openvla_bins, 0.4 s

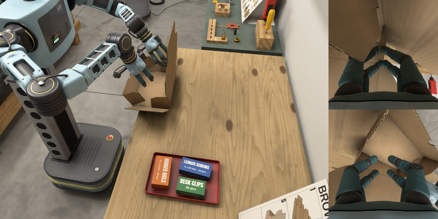R -77 -124 1091, 36 49 80, -52 -61 60, 20, tips 18 -19 130, 19 18 129, -19 17 129, -19 -19 129. L 11 -228 1256, 64 70 32, 30 -60 74, 0, tips 18 2 130, 19 -11 131, -19 -5 130, -19 5 130. Base. Camera 1675, -2 -69 -73

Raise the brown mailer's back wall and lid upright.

116 139 109 162 199 171 74 128 124 129 128 134 130 128 134 130 128 122 130 128 128 128 128 128 128 0 128 128 128 127 128 128 128 128 128 128 128 128 128 128 128
